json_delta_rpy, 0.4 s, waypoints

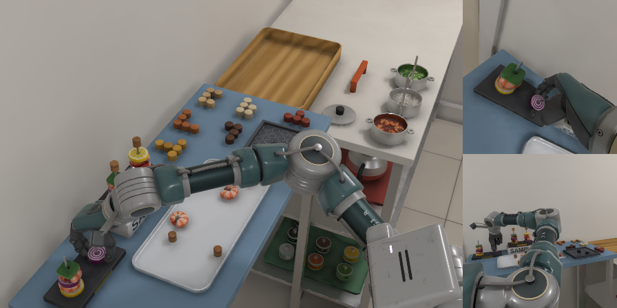R 678 2 31, 1 0 -100, 99 15 1, 34, tips 16 21 125, 24 70 125, 6 71 125, -10 42 57, -22 41 52. Base. Camera 27 513 957, 42 -64 -65, -83 -55 0

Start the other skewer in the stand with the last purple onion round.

{"arm": {"position": {"x": -0.5, "y": -0.4, "z": 25.4}, "rotation": {"roll": -0.1, "pitch": 0.0, "yaw": 0.0}, "grip": 0.44, "thumb": {"thumb_x": 0.0, "thumb_y": -4.2, "thumb_z": 0.0}, "index": {"index_x": 0.0, "index_y": 3.3, "index_z": 0.0}, "middle": {"middle_x": 0.0, "middle_y": 3.3, "middle_z": 0.0}, "ring": {"ring_x": -0.1, "ring_y": -0.2, "ring_z": 0.0}, "little": {"little_x": 0.8, "little_y": -0.8, "little_z": 0.5}}}
